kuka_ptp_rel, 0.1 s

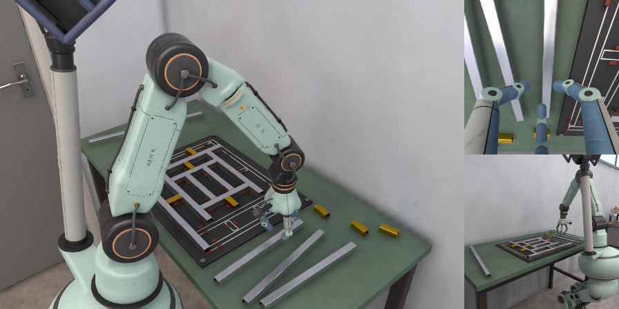R joints 16 8 126 8 36 -86, 338 -98 52, 1 2 -100, 44 90 3, 44, tips 0 -30 147, 26 15 147, -26 15 147. Torso joints 180. Base. Camera -239 -674 844, 49 67 -56, 79 -61 -3

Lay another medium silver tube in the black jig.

PTP_REL {A1 3.13, A2 0.93, A3 -1.24, A4 0.66, A5 0.55, A6 -7.74}
GRIP(44.0)
